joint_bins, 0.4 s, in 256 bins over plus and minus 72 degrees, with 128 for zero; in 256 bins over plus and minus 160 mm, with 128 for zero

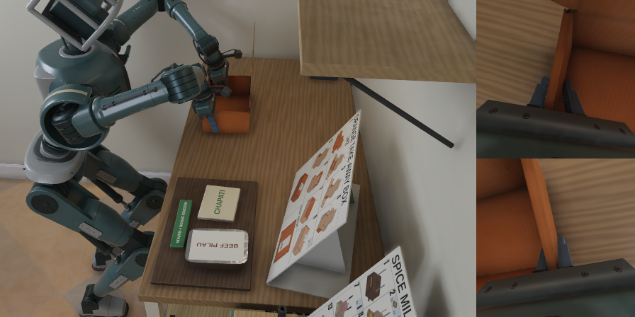R joints 113 5 -115 104 -89 66 -78, 419 27 22, 29 -3 -96, -10 -100 0, 9. L joints 114 55 -122 117 -106 69 -123, 473 263 22, 36 12 -93, -11 -98 -17, 29. Torso joints 255. Base. Camera 422 -1293 968, 4 77 -63, 100 -5 1

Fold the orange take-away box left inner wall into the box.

127 126 128 127 127 128 129 12 133 132 134 131 136 128 123 33 128 128 128 128
